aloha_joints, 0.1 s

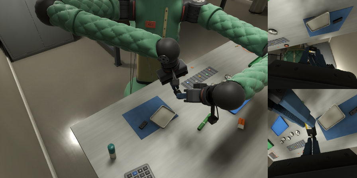R joints 112 29 -104 104 -60 68 48, 706 56 955, -12 30 -95, 33 -89 -32, 4. L joints 90 36 -82 86 136 -97 69, 763 79 959, -59 -44 -68, 31 -90 32, 24. Torso joints 486. Camera 1254 -93 1496, -70 -4 -72, -5 100 -1
[1.569, 0.621, -1.425, 1.506, 2.380, -1.697, 1.196, 0.22, 1.955, 0.498, -1.812, 1.814, -1.043, 1.190, 0.845, 0.04, 0.486]

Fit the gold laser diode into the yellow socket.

[1.568, 0.621, -1.424, 1.507, 2.385, -1.697, 1.198, 0.00, 1.952, 0.493, -1.812, 1.805, -1.045, 1.189, 0.843, 0.03, 0.486]
